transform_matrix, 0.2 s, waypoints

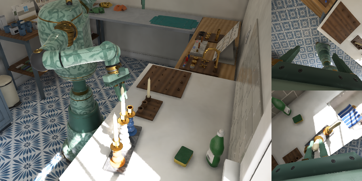R 352 -615 341, 25 -29 -93, -75 -66 1, 16. L 483 306 493, 1 0 -100, 0 -100 0, 110. Base. Camera 391 -1401 945, 2 81 -59, 100 -2 1
right matrix: 0.615 -0.749 0.245 0.352 -0.693 -0.662 -0.285 -0.615 0.376 0.006 -0.926 0.341; gripper: 0.016
left matrix: 1.000 0.003 0.014 0.483 0.003 -1.000 -0.003 0.306 0.014 0.003 -1.000 0.493; gripper: 0.110
base: 0.000 0.000 0.000

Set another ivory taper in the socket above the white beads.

right matrix: 0.616 -0.749 0.245 0.351 -0.692 -0.663 -0.287 -0.615 0.377 0.007 -0.926 0.341; gripper: 0.012
left matrix: 1.000 0.003 0.014 0.482 0.003 -1.000 -0.004 0.307 0.014 0.004 -1.000 0.493
